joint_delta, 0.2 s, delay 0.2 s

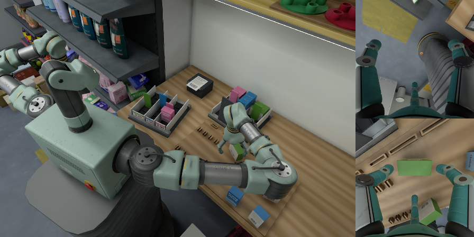R joints 89 71 -96 119 -135 102 1, 425 -391 79, 12 -12 -99, -95 -30 -8, 99, tips 0 -57 147, 50 29 147, -50 29 147. L joints 110 89 -87 136 -122 133 -48, 272 400 205, 0 0 -100, 68 -74 0, 142, tips 0 82 147, 71 -41 147, -71 -41 147. Torso joints 383. Base. Camera -200 -450 929, 57 32 -75, 50 -87 1

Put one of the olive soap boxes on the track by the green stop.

R474499499497491469518501t500499500i500500500m501499500 Lt500500500 B500500500
